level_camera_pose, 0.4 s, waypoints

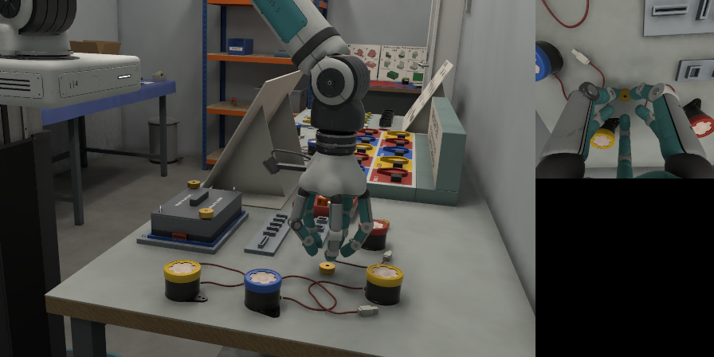R 106 320 756, 0 100 0, 95 0 32, 36, tips 0 -26 147, 25 -8 146, 15 21 146, -15 21 147, -25 -8 146. Base. Camera 1168, 1 28 96, 100 -4 0
R526580439500600500595500532036t500500500i500500500m500500500r500500500l500500500 B500500500

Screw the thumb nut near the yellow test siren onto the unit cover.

R526588439500600499595500531035r501500500
